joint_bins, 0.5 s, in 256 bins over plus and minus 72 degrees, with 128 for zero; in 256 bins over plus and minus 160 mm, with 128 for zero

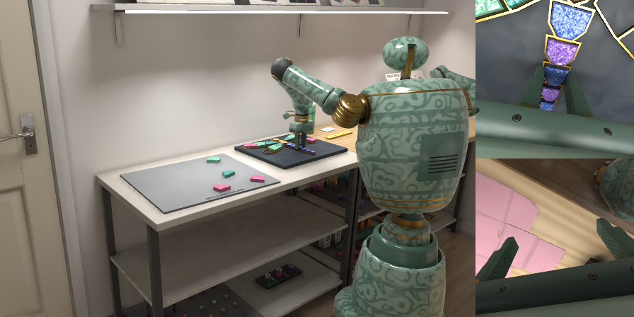R joints 73 84 -43 123 -133 133 109, 399 -401 153, 0 0 -100, -87 49 0, 110. L joints -41 143 34 111 126 -61 91, 493 245 41, -1 0 -100, 37 -93 0, 28. Torso joints 214. Base. Camera -1265 1078 638, 91 -27 -32, -29 -96 0

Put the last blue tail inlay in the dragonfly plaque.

128 128 128 128 128 128 128 255 128 128 128 128 128 128 128 124 127 128 128 128
